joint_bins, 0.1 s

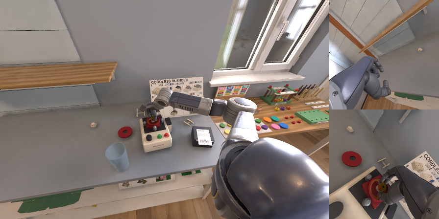R joints 55 82 -91 87 61 -58 38, 593 -273 150, 0 -1 -100, 100 1 0, 31, tips 15 24 124, 24 70 126, 7 69 125, -10 40 61, -22 39 55. L joints 69 66 -47 121 50 -91 29, 481 318 333, 34 3 -94, -94 -8 -34, 15, tips 17 -25 106, 17 -68 108, 6 -44 74, -10 -40 66, -21 -39 59. Torso joints 603. Base. Head -33 39. Camera 105 -47 655, 65 -42 -64, -54 -84 0

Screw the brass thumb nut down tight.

130 125 133 119 154 131 78 81 128 128 128 128 128 128 128 128 128 128 128 128 128 128 128 128 128 128 128 128 128 128 41 128 128 128 128 128 128 128 128 128 128 128 128 128 128 128 128 128 128 128 128 128
